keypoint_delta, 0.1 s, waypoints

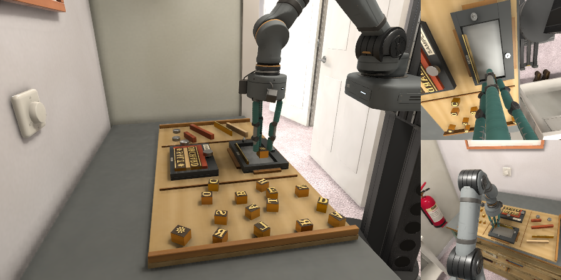R 138 300 710, -4 100 -2, 76 4 65, 31. Base. Camera 1182, -1 37 93, 100 3 0

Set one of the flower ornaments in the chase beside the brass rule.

R504502506506501505500499498 B500500500
